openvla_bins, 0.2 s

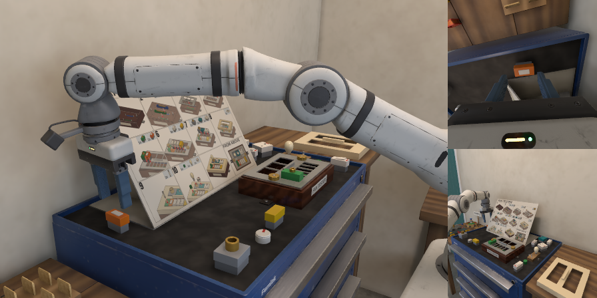R -206 89 752, 7 92 39, -77 -20 61, 57. Camera 389, 1 -95 -30

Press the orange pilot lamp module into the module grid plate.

127 131 132 128 123 126 132
